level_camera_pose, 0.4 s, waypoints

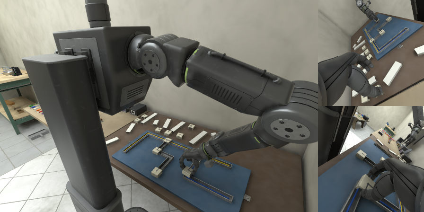R 94 535 513, -14 99 -2, -79 -10 60, 31, tips 13 15 105, 19 59 105, 6 58 105, -8 35 47, -18 35 43. L -247 441 984, 0 100 0, -85 0 53, 50, tips 13 -8 105, 20 -71 105, 5 -70 105, -9 -34 56, -18 -33 50. Base. Camera 580, -2 42 91, 100 5 0
R524634378486599498421490560031t500500500i500500500m500500500r500500500l500500500 L438610496500600500415500553050t500500500i500500500m500500500r500500500l500500500 B500500500

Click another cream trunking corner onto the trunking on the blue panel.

R523634377486599498420490560016t501524494i499489497m499488496r500499501l501499501 L438610496500600500415500553051t500499499m500499500l500500499 B501499500
